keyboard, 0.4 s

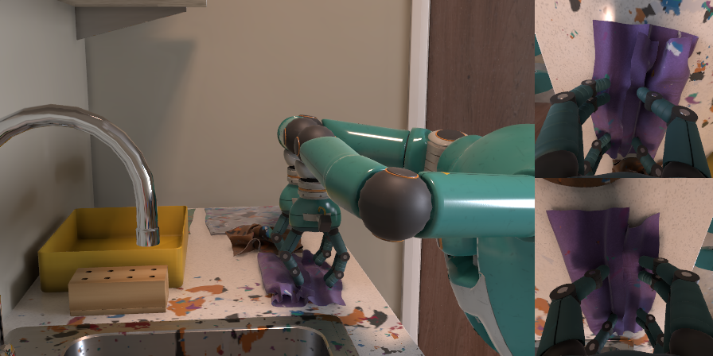R 67 387 1227, 1 100 -1, 99 -1 12, 40, tips 0 -29 145, 12 28 146, -12 28 146. L 80 389 1116, -1 100 0, -99 -1 -11, 37, tips 0 27 145, 12 -26 146, -12 -27 146. Base. Camera 412, 0 18 98, 100 1 0

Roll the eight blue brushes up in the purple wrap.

R> d7 r8 w1 x9 thumb 0 5 0 index 0 -4 0 middle 0 -4 0 L> d5 r8 x9 thumb 0 -1 1 index 0 2 0 middle 0 1 0
